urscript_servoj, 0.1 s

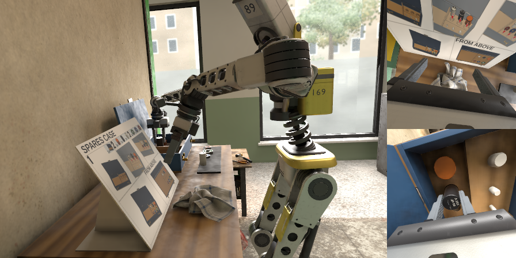R joints 84 33 -100 44 -84 78 -77, 589 -341 75, 0 0 -100, -100 5 0, 36. L joints 116 71 -120 127 73 -66 57, 431 275 181, 42 -2 -91, -5 -100 0, 110. Torso joints 439. Base. Camera 310 1045 403, 7 -98 -19, -100 -5 -6
servoj([1.4722, 0.5819, -1.7439, 0.7605, -1.4663, 1.3530, -1.3477]) # right
rq_move(172) # right
servoj([2.0318, 1.2314, -2.0995, 2.2122, 1.2679, -1.1476, 0.9899]) # left
rq_move(0) # left
set_torso([0.439])
set_base([0.000, 0.000, 0.0000])

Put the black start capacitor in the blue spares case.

servoj([1.4604, 0.5768, -1.7433, 0.7499, -1.4662, 1.3430, -1.3532]) # right
rq_move(195) # right
set_base([0.000, 0.000, -0.0001])
